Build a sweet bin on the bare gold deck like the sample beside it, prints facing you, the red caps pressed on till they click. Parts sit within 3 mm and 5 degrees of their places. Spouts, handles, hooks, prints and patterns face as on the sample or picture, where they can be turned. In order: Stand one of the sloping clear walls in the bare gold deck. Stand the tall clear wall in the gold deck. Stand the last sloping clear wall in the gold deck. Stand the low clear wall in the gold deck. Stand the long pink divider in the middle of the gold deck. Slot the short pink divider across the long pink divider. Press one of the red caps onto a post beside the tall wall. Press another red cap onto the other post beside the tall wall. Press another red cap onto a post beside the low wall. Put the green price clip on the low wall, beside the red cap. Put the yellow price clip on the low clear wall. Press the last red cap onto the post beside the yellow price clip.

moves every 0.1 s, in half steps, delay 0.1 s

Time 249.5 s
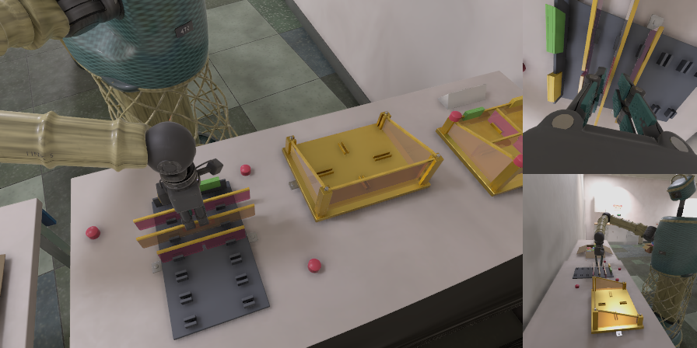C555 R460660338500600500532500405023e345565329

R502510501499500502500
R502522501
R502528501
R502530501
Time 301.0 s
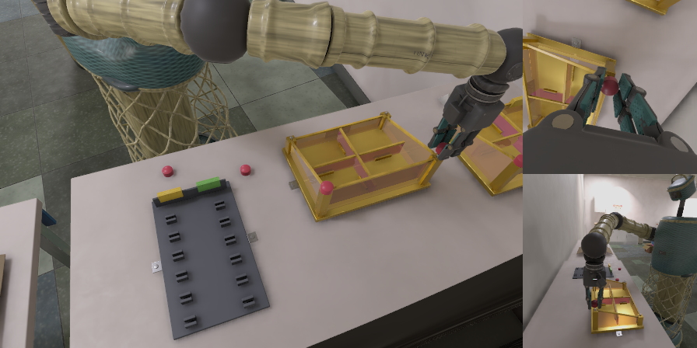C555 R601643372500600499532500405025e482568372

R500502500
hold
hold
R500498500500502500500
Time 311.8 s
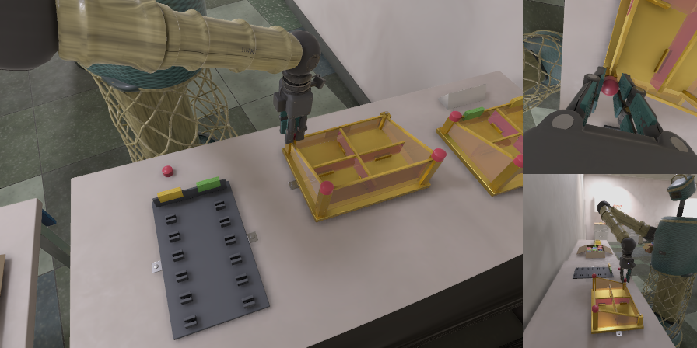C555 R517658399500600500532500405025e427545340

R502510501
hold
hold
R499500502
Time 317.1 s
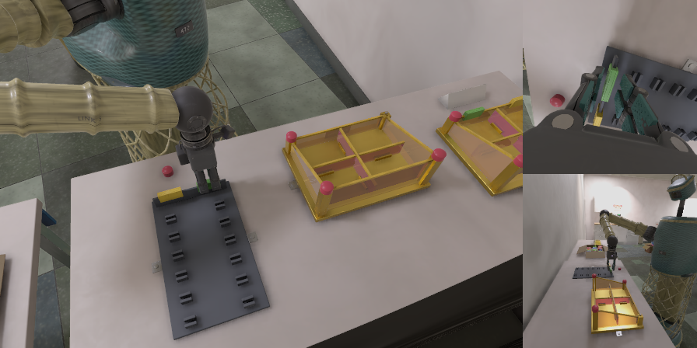C555 R464667366500600500531500405030e361560327

R502512501
R500504500
hold
R499500502500500500470
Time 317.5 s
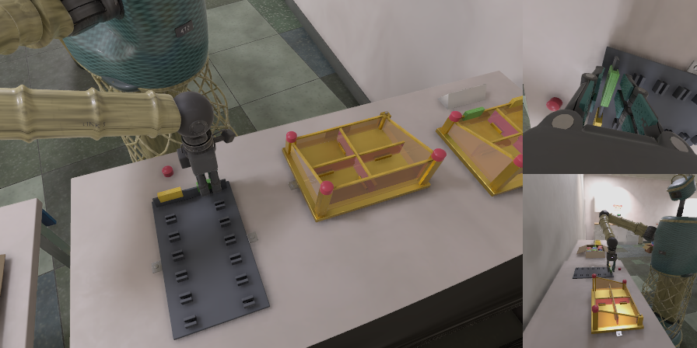C555 R464668366500600499531500405030e361561326

hold
hold
hold
hold
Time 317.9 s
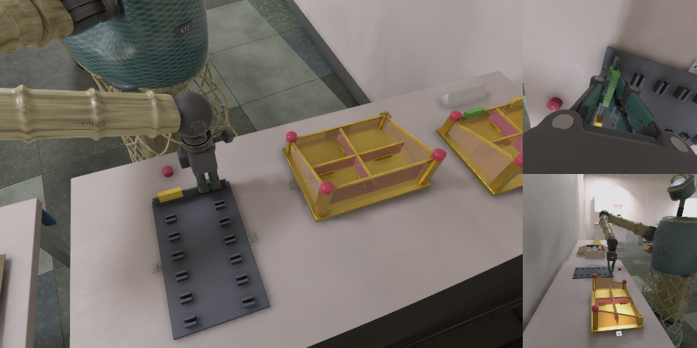C555 R464668366500600500531500405011e361561326

hold
R502492501
R502484501
R500466500
R503448502
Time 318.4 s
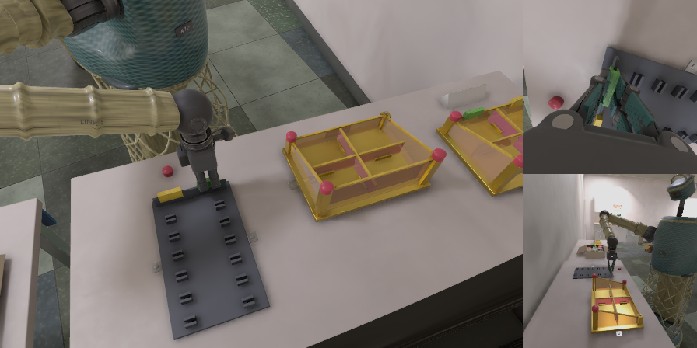C555 R464666366500600500531500405011e361560327

R524440515e513468509
R548440529e546462506
R572450539e579454506
R585460545e602456508
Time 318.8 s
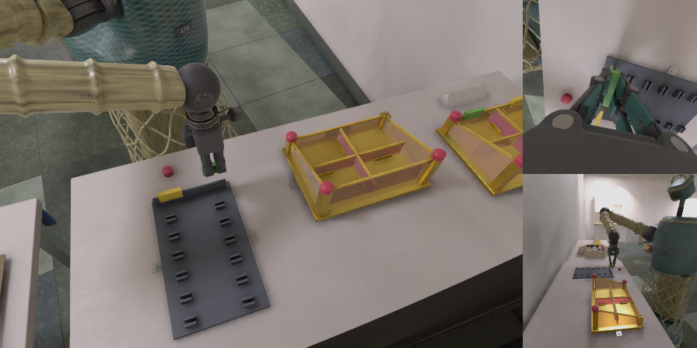C555 R471653370500600499531499405011e364554328

R589468550e607460512
R591472551e607466514
R592476552e609472520
R594480553e606476523
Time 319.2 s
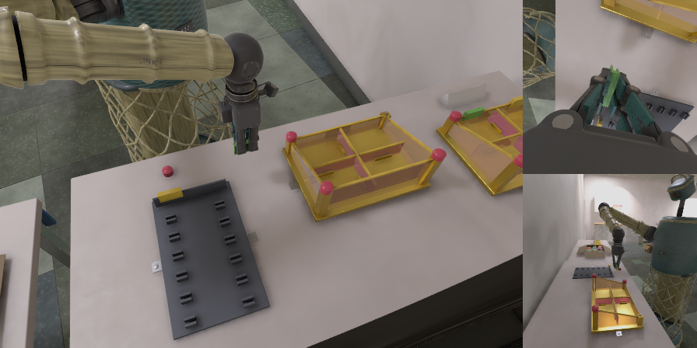C555 R490646381499600499531500405011e387544331

R594486553e607482526
R594490551e603488528
R594494551e601494532
R592500549e597496534
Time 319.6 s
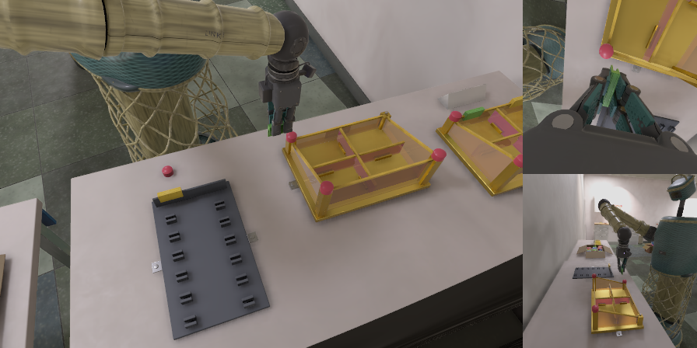C555 R511644392499600499531500405011e411540337

R582510546e589504531
R571518541501498498500e578512526
R554528530e564518519
R538536519e546520513
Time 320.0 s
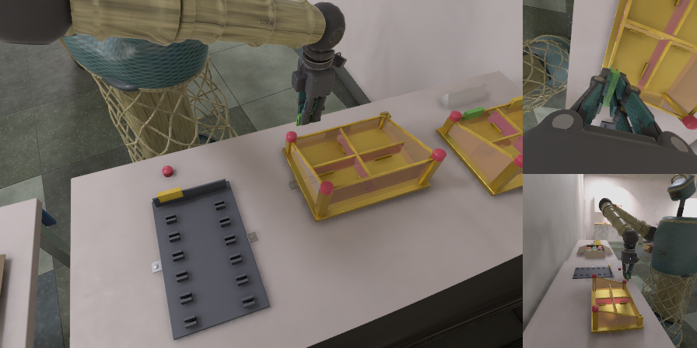C555 R528646402499600500532500405011e432541344

R519536507e527518506
R506528502e513512501
R500516500e504508498
R498508499
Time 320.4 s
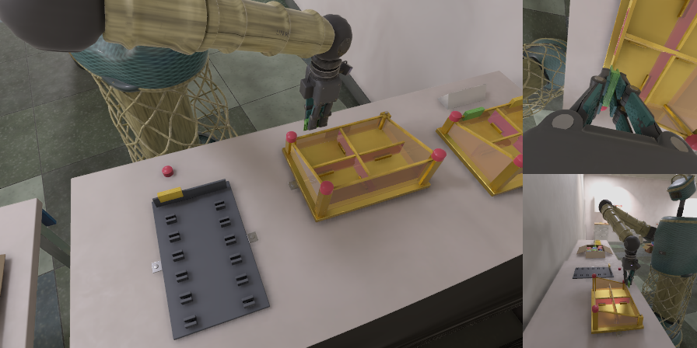C555 R532653404500600500532500405011e439544346

R500504500
hold
hold
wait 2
R500506500
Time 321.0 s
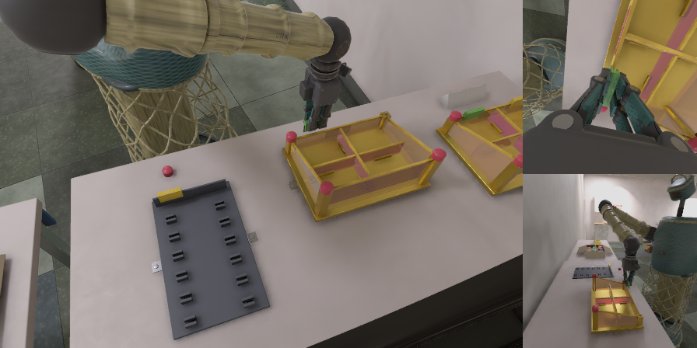C555 R532654404500600500532500405011e439545346

R500514500
R500520500
R500520500
R500520500
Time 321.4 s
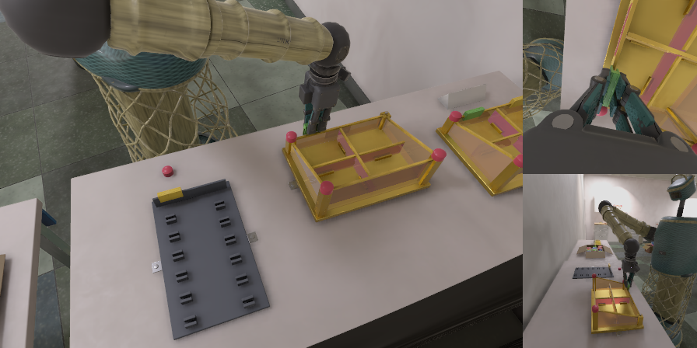C555 R532657404500600500532500405011e440546346

R500522500e507514497
R500522500e508514498
R500522500e508512498
R500522500e507514497
